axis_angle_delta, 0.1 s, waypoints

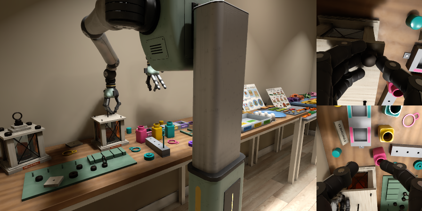R 478 -199 323, -1 0 -100, -100 7 1, 29, tips 0 -24 145, 23 103 129, 0 23 146, -23 101 131. L 619 21 191, 0 0 -100, -6 -100 1, 19, tips 0 18 145, 23 -13 145, 0 -19 147, -23 -12 145. Base. Camera -416 543 426, 74 -65 -18, -67 -75 -2

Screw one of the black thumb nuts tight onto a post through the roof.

right position: 0.0 0.0 0.0; gripper: 3.0; thumb: 0.0 -0.1 0.0; index: 0.0 -0.1 0.0; middle: 0.0 0.0 0.0; ring: 0.0 0.3 -0.3
left position: -0.1 0.0 -0.1; rotation: 0.00 -0.01 -1.00 41.3; gripper: 0.4; thumb: 0.0 -1.1 -0.3; index: 0.0 0.4 -0.1; middle: 0.0 1.3 -0.4; ring: 0.0 0.4 -0.1
base: 0.0 0.0 0.0
